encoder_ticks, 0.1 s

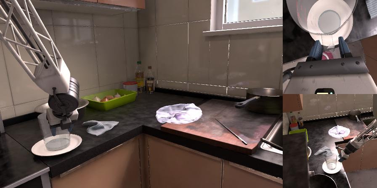R joints -30 -18 36 126 72 28 -112, 428 336 117, 11 58 -81, 98 -19 0, 48. Camera 92 -402 413, 71 66 -23, 67 -74 -5
1701,1843,2460,3487,2862,2364,777,48

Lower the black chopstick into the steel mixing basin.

1708,1839,2446,3497,2844,2370,791,48
